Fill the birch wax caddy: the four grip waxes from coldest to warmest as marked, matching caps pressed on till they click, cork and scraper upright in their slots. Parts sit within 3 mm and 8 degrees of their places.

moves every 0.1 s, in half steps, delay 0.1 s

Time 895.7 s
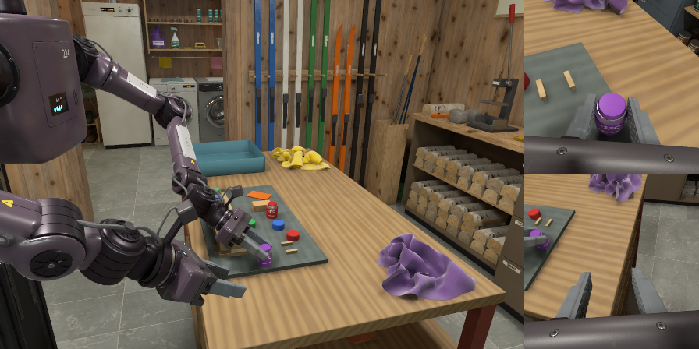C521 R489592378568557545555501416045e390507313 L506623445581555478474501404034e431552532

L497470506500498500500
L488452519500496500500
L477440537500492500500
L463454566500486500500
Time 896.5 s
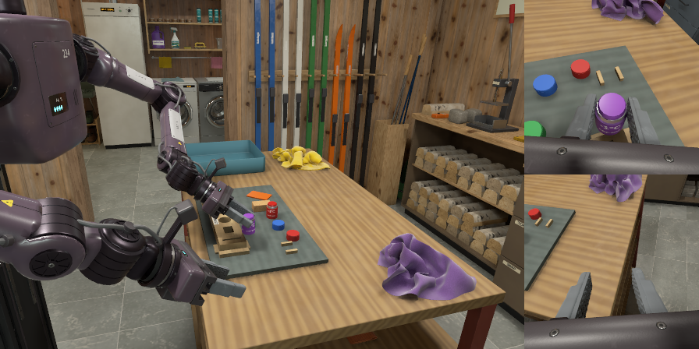C521 R489592378568557545555501416045e390507313 L494611467583555492490500401034e425544548

L443500598500478500500
L443500601501478499500
L444498599501478499500
L446500592500480500500e456498529
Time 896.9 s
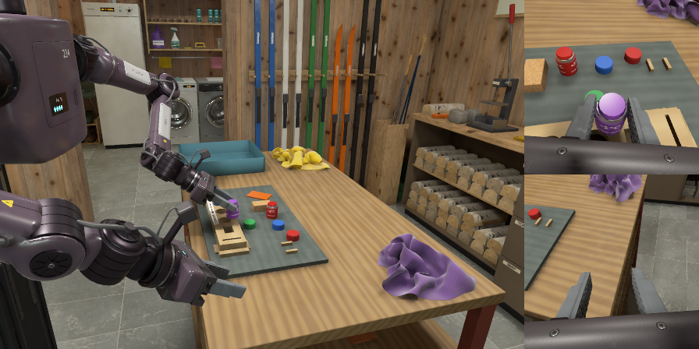C521 R489592378568557545555501416045e390507313 L481610489583556505506500400034e418538557

L452502581501482499500e445510529
L468508557501488499500e464510514
L485514528501494499500e489508502
L495512510
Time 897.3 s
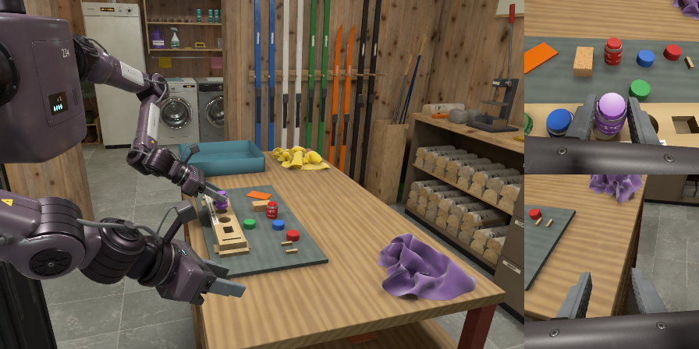C521 R489592378568557545555500416045e390508313 L473612504582555515517501401034e408539562

L499504501500498500500
hold
hold
hold
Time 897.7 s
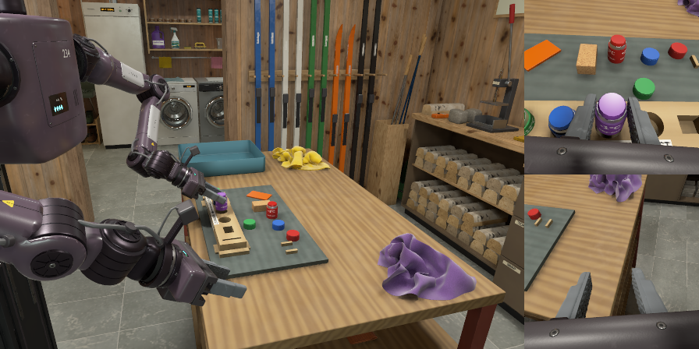C521 R489592378568557545555501416045e390508313 L473613504582556515518501402034e408539562

hold
L497506500
L499516501
L499522501
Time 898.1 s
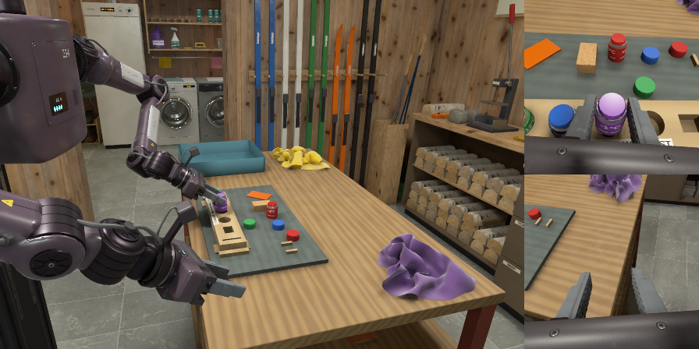C521 R489592378568557545555501416045e390508313 L473614504582556515518501402034e408539562

L499526501
L497526500
L496522501
L496512501
